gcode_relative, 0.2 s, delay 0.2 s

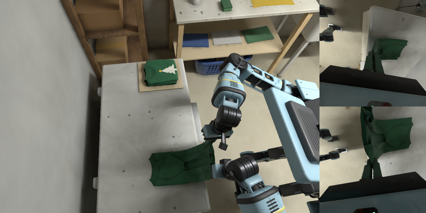R 514 -73 1020, 20 12 -97, 97 8 21, 5. L 513 63 1020, 21 -12 -97, 97 -7 22, 4. Base. Camera 732 225 1940, -2 -48 -88, -100 9 -3

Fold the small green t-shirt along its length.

T1 G91 G1 X0.0 Y0.0 Z0.0 A0.0 B0.0 C0.0 S3.2
T2 G91 G1 X-0.1 Y0.7 Z0.3 A0.0 B0.0 C0.0 S2.6
M100 (base) 50.2 -1.5 0.1
